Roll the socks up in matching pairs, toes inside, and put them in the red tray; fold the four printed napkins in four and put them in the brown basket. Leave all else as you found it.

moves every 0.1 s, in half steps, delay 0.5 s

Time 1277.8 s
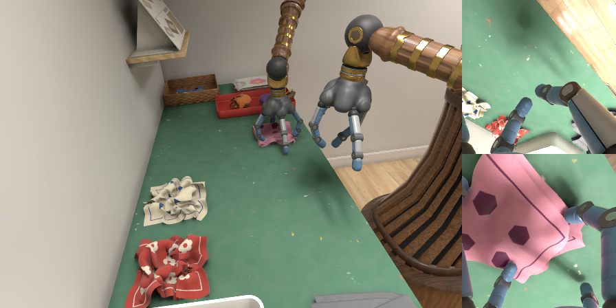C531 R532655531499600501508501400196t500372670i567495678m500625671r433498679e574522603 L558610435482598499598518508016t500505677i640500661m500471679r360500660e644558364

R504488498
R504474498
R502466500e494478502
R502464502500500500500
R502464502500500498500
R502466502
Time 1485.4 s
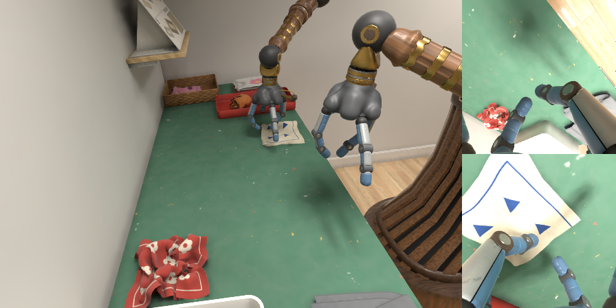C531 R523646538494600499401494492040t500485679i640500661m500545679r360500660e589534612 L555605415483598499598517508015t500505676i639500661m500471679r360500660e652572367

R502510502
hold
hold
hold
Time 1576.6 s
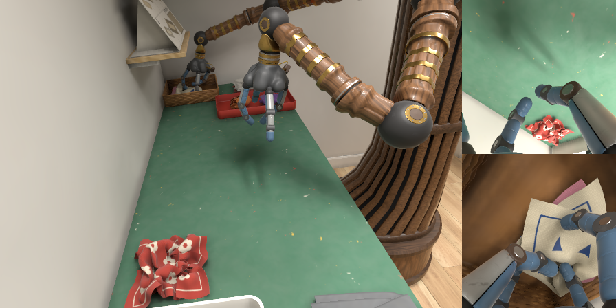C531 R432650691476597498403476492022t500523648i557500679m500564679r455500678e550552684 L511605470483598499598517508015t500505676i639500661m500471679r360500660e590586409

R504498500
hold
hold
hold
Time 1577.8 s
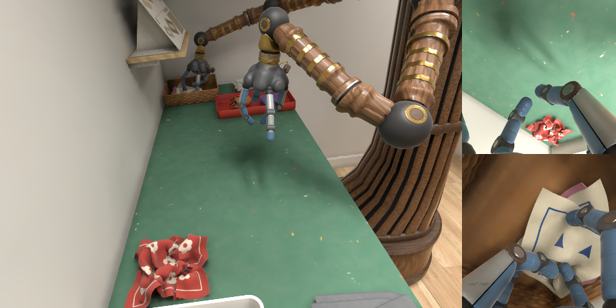C531 R433651691476597498403476492021t500524645i570501680m500564679r449500678e550552684 L511605470483598499598517508015t500505676i639500661m500471679r360500660e590586409

hold
hold
Rt500500499
hold
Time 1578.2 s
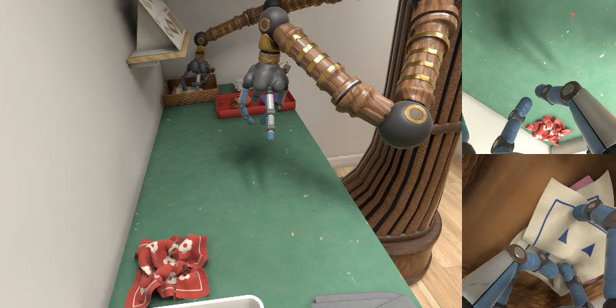C531 R433651691476597498403476492021t500524646i578501679m500564679r448500678e550552684 L511605470483598499598517508015t500505676i639500661m500471679r360500660e590586409

R502498498498500500500
R502500496496500500500t500500501
R502500496496504500500t500500502
R500498498498508500500t500500502
R498496498500510500500t500500502
R498496498502510500500
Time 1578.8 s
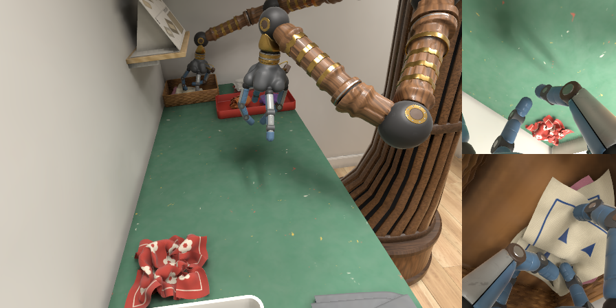C531 R432651691476597497403476492021t500524643i578501679m500564679r448500678e550552684 L511605470483598499598517508015t500505676i639500661m500471679r360500660e590586409

R498498498502510500500t500500498
R498498498500510500500t500500497
R498498498500510500500
R498498498500510502500
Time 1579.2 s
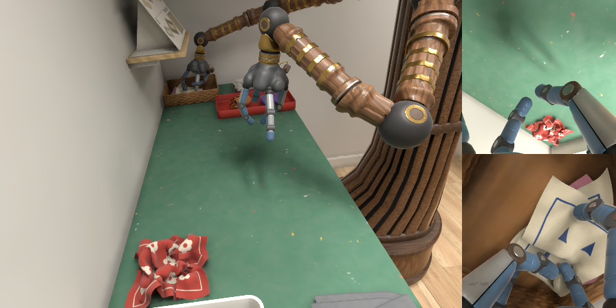C531 R432652691476597496403476497021t500524645i579500679m500564679r448500678e549553683 L511605470483598499598517508015t500505676i639500661m500471679r360500660e590586409

R498496498500510502500
R500496498500510500500
R498498498500510500500t500500501
R498498498500510500500t500500502
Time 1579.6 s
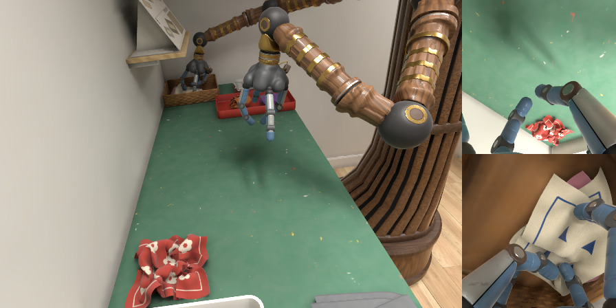C531 R431652691476597498403476505021t500524643i579500679m500564679r448500678e548553682 L511605470483598499598517508015t500505676i639500661m500471679r360500660e590586409

Rt500500502
Rt500500502
hold
Rt500500498
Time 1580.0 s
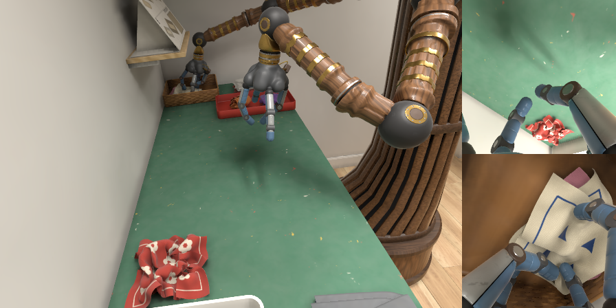C531 R430652691476597500404476512021t500524643i579500679m500564679r448500678e547553681 L511605470483598499598517508015t500505676i639500661m500471679r360500660e590586409

Rt500500497
R502496500
R502484500
R504470498
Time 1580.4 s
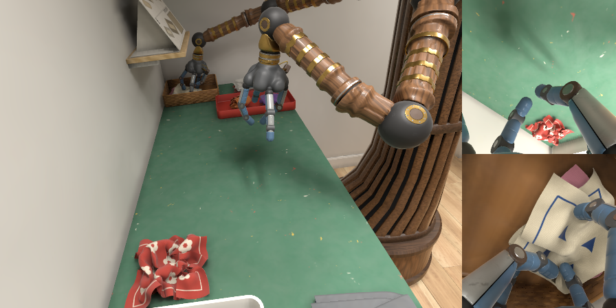C531 R430652691476597500404476515021t500524644i580500679m500564679r448500678e547553681 L511605470483598499598517508015t500505676i639500661m500471679r360500660e590586409

R504462498e496476502
R502460500t500500501
R496456500502496500500t500500502
R492452501502490502500t500500502
R488448501500488502500t500500502
R490450503500488502500
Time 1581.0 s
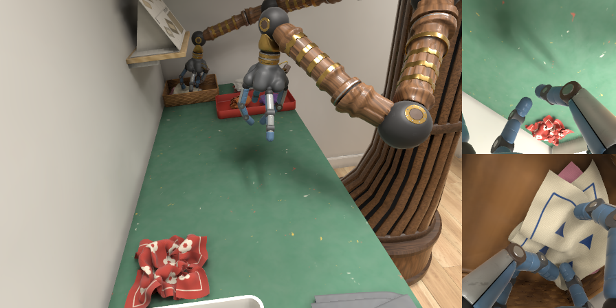C531 R430648691476597501404476515021t500524643i580500679m500564679r448500678e548549683 L511605470483598499598517508015t500505676i639500661m500471679r360500660e590586409

R490448503502488502500t500500498
R490448505502488502500t500500497
R490448503502488502500e481476483
R490450503500488502500
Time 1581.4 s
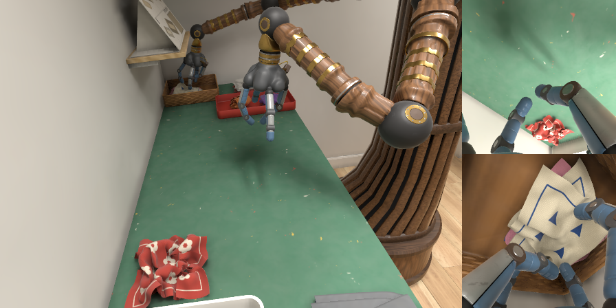C531 R428638691475597500404475510021t500524645i580500679m500564679r448500678e548544684 L511605470483598499598517508015t500505676i639500661m500471679r360500660e590586409

R488448503500488502500
R492454503502490502500t500500501
R496470500
Rt500500502
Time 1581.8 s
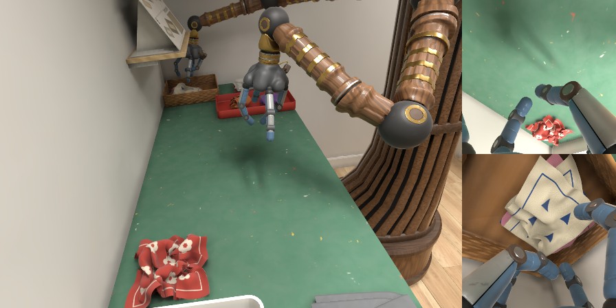C531 R425628692474596499404474500021t500524643i580500679m500564679r448500678e546539683 L511605470483598499598517508015t500505676i639500661m500471679r360500660e590586409

R502496500500500500500t500500502
Rt500500502
R504498498
Rt500500498
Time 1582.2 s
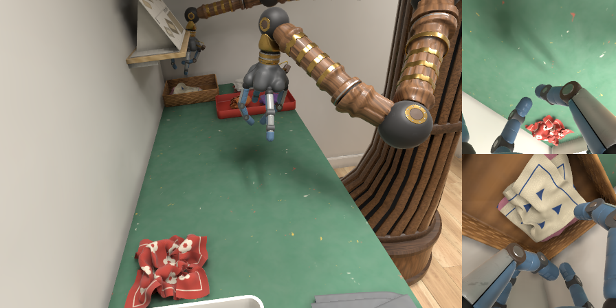C531 R422618693472596498404472492021t500524643i580500679m500564679r448500678e545536682 L511605470483598499598517508015t500505676i639500661m500471679r360500660e590586409

Rt500500497i485500500r508500501
Ri489500502r507500502
Ri490500502r508500501
Ri491500502r510500500
